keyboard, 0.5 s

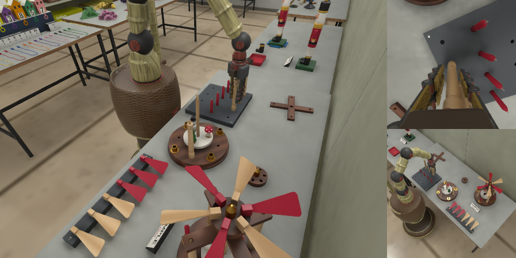R 194 643 970, 0 100 0, -66 0 75, 35. Base. Camera 726, -2 66 75, 100 3 0

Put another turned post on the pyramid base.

> s1 x33
